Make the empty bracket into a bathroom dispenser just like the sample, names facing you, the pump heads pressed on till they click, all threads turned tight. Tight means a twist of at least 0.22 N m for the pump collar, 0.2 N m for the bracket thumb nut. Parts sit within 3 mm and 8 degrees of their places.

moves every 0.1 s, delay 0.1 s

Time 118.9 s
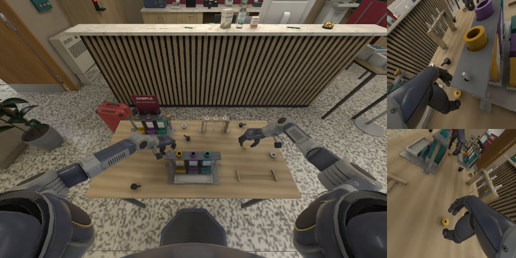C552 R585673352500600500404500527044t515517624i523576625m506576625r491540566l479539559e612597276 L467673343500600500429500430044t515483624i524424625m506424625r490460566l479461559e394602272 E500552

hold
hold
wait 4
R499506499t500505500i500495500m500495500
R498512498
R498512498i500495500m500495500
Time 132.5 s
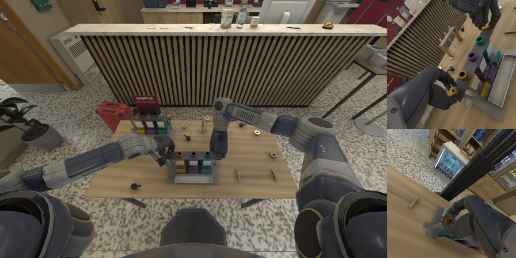C552 R535646324500600500491500400015t516530624i524559625m507561626r490543556l478542551e592581305 L472646324501600500437500422015t515468624i524438625m506439625r490457555l478458550e385585270 E500552

L501500498500516500500
L501500498500510500500
hold
hold
R501501500500513500500t503524491i497489496m499486493 L501501498500513500500t502478492i497513495m500511495
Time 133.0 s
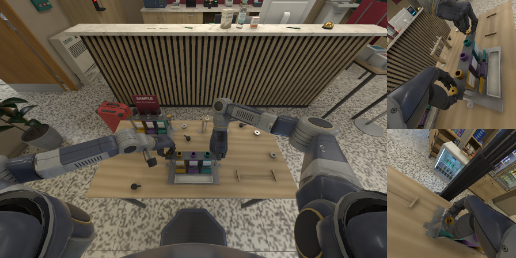C552 R535646323500600500491500400015t516530624i524559625m507561626r490543556l478542551e592581305 L472646324500600500423500436015t515468624i524438625m506439625r490457555l478458550e384579272 E500552

R500502500500527500500t503526490m498485493e516506488 L501502498500527500500t503476492i497514495m500512495
R500502500500533500500t503526490i497488496 L501502499500531501500t503476491e505487516
R501501500500536501500 L501502500500534501500e508514510
R500500500501540501500 L502501499500539500500
R500500500501544500500e529511467 L501500498500543499500
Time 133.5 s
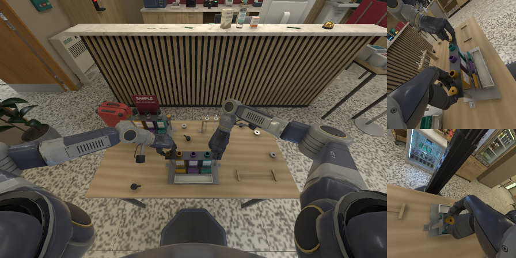C552 R535647324500600500441500419015t517531624i523560626m505561625r490543556l478542551e604586294 L472647325499600500401499483015t515469624i524438625m506439625r490457555l478458550e387577280 E500552

R501500501500550500500 L501500498500549500500
R501500501500556500500t500525491e530511455 L501500498500554500500e531504540
R501500501501556500500 L501500498500554500500
R502500501501552501500e521503460 L501500498500550501500e536495538
R501500500501549501500e512511463 L501500498500547501500
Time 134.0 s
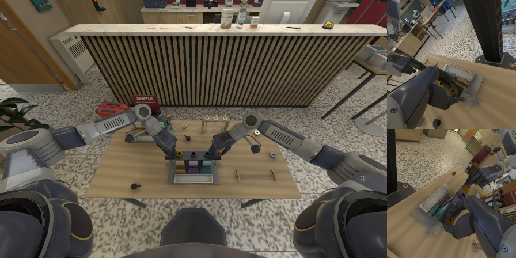C552 R535647324501600499400501503014t518531624i523561626m505561625r490543556l478542551e618590272 L472647324501600500429501571015t515469624i524438625m506440625r490457555l478458550e402579298 E500552

R501500500501547500500e502523466 L500500498500546501500
R501500500501546500500t498524491 L500500498501544501500
R501500500501547500500e485536476 L500500498501529501500
R501500500500548500500 L500500498500511501500
R501499501500551499500
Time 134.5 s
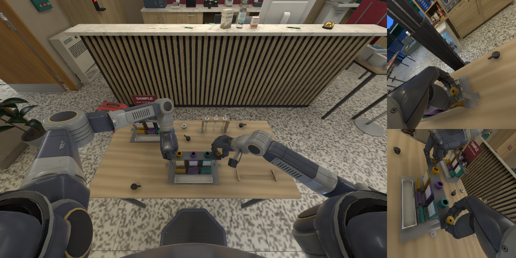C552 R534647323499600500440500580015t517531624i523560626m505561625r490543556l478542551e612608257 L472647324501600500491500600015t516470624i524439625m506441625r490457555l478458550e415576308 E500552

R502499501500555499500
R502499501501554499500 Lt500474491m499509496
R502499500501547499500
R502499500501541499500t498526490
R502499499500532499500e457516505
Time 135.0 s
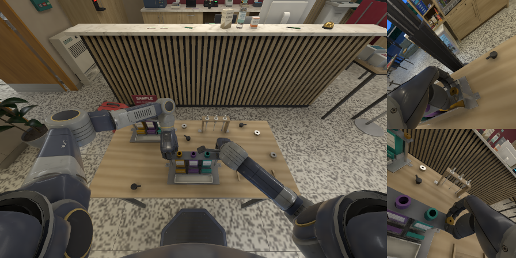C552 R534647324499600500530500595015t516530624i523559625m505560625r490543556l478542551e584628258 L472646324500600499492501600015t516470625i524439625m505441625r490457555l478458550e416576308 E500552

R502499498500517499500
hold
R503499498500500500500
Lt500474490
R502499498
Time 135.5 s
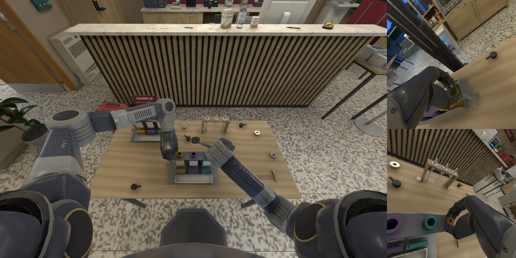C552 R535647324499600500551500586015t515530624i523559625m505561625r490543556l478542551e578631258 L472647324500600499492501600015t515470625i523439625m505441625r490457555l478458550e416576308 E500552

Rt499516495i499493498m500491496 Lt500484495i499508498m500506498
R502499498500498500500t500503500i500499500m500498500 L501500498501499501500t500497500i500501500m500501500
R502500498500491500500t500499500i500501500m500501500e500503490 L501500498501492501500t501501500i500499500m500499500
R502500498500478500500t500498500i500502500m500502500e503504476 L500500499501478500500t500502500i500497500m500497500e485502491
R502499499500467499500t499497499i499503499m500504499 L500500499501468500500t500503500i500496500m500496500
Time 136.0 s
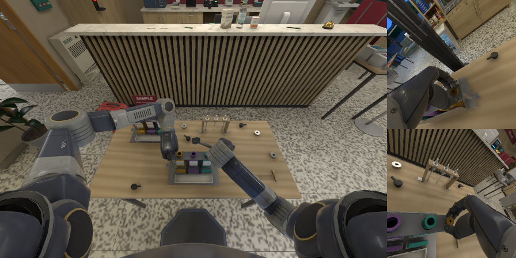C552 R535647324500600500543500591018t516528625i523561626m505562626r490543556l478542551e578632253 L472646324500600500482500598019t515472625i524437625m505440625r490457555l478458550e412576306 E500552

R501499500501461500500t499497499i499506499m500505499r500499501l500499501 L500500499500462500500t501503500i500496500m500496500e473507479
R500500499500453500500i500506500m500504500r500499502l500500503 L500500500500455500500i500499500
R499500498500446500500t500499500i501504500m501502500r500498506l501498505 L499500500501448500500t501501499e463506464
R499500497500445501500t500502500r500499504l500499503 L499500499501447500500t500500499i499500500m500498500r500502502l500501502
R500499497500447501500r500499506l501497504 L499499499500449500500t500499500i500499500m501498500r500501503l501502505e469500462
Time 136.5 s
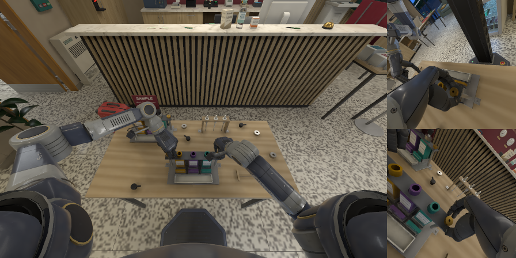C552 R535647324501600500461501592028t515524624i523567625m506567625r490541560l478540555e604617252 L472647324499600500415499552026t515475625i524434625m505435625r490457555l478458550e394580290 E500552

R501498498500452501500r500499505e534461521 L500499499500453499500m501498500r500502507l500501504
R501499499500457502500l501499503 L500499500501458499500
R500499499500459502500 L499500500501461500500t500499500l500500502
R500498499501462502500 L500500498500463500500r500500502
R500499499501465501500l500501501 L501499497500465500500r500500502e494506485
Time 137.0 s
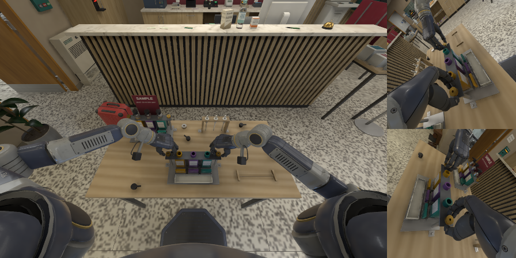C552 R535647324501600500405501531025t515526624i523567625m506567625r491540565l479538559e614602265 L472647325499600500404499472026t516474625i524433625m506433625r490459563l478460555e384574277 E500552

R500500499500467500500 L501499498500467500500r500500502l500500502e498536476
R500500499500466500500 L500499500500465500500r500500502
R500499499500461500500 L499500500500461500500r500500502
R500500499500457500500 L500500500501457500500l501500502
R501500499500452500500e476482544 L500499501501451501500
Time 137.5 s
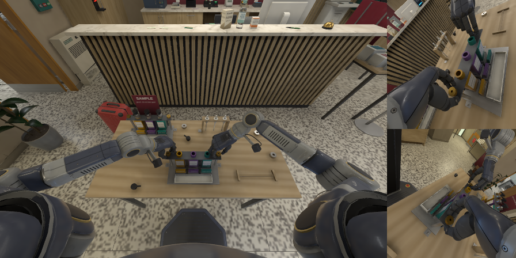C552 R535647324500600500408500462025t515526624i523567625m506567625r491540565l479539559e608596283 L472647324500600499444500417026t516474625i524433625m506433625r490459566l478460558e389598265 E500552

R501500499500446500500e471474548 L499499501500445501500
R500500500500443500500 L499500500500442501500l500501501
R500500500500442500500e461478539 L500501499500442501500
R500500499500457500500 L500501497499457501500
R500499499501481500500 L500501496499481502500
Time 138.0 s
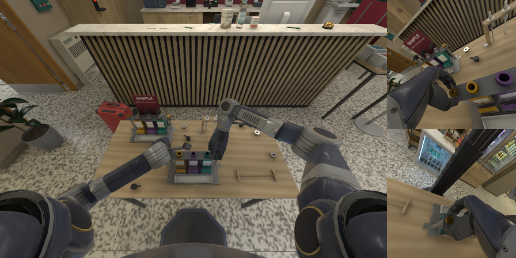C552 R535647324500600500484500401025t515526624i523567625m506567625r491540565l479539559e591584304 L473646325502600501541500409026t515474625i524433625m506433625r490459566l479461560e417623269 E500552

L500501497
L500501497500500501500
hold
hold
hold
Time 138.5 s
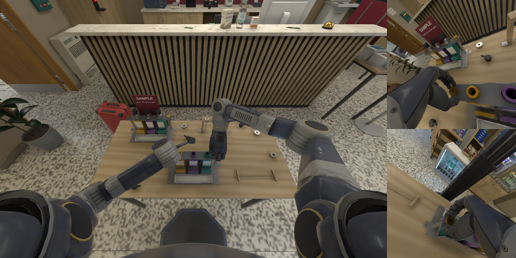C552 R535647324500600500493500400025t515526624i523567625m506567625r491540565l479539559e591584304 L472647324500600500550500413026t515474625i524433625m506433625r490459566l478461560e419624270 E500552

hold
L499500499
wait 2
Lt500498500i500501500m500501500
R500500499500501500500t500504500i500496500m500495500 L500500499500501500500t500494500i500505500m500505500
R500500499500502500500
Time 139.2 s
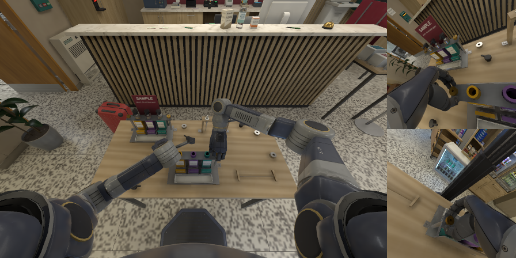C552 R535647324500600500492500400024t515527624i523567625m506566625r491540565l479539559e591584304 L472647324500600500549500413023t516472625i524435625m506434625r490459566l478461560e418624270 E500552

R500499499500502500500i500496500 L500499499500502500500t499494500i500505500m500505500
R500499499500506500500t500499500i500496500m500501500 L500499499500506500500t500495498i499502499m500502499
R500500499500525500500i500495500 L500499500500526500500t501485495i499506498m500506497r500500498l501499498e470486492
R500500499500546500500t500505499i500498500m500496499 L500500500500547500500t502476491i498511496m500510495r500500497
R500499499500555500500t501514497i499495498m500492498r499500498l500500498e535516465 L499499499500556500500t502473490i498512496m500511495l501500497e439455485
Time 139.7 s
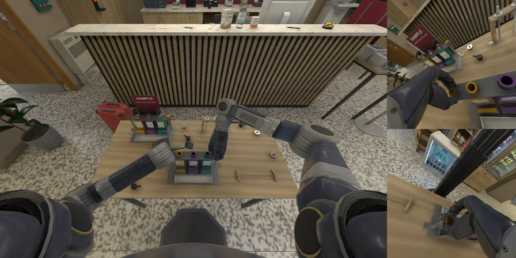C552 R535647324500600500455500411020t515528624i524562626m506565625r491540565l479539559e598588298 L472647324500600500512500401017t516470624i524438625m506438625r490459564l479460558e406617266 E500552

R500499500500555500500t501512497i499496498m500493498r500500497 L500499499500557500500r500500497l500500497
R500499500500550500500t501513497i499495498m500492497l501500497e529514460 L500499499500552499500m499511495r500500497
R500499500500545501500t501514496i499493498m499491496r500500497 L500499498500547499500l500500498
R500499500500541501500t501515495i499492497m499490495r500500497l501501498 L500499499500542499500r500500497l501499498
R499499500500537500500t501516494l500500498e514507470 L500499499500538499500
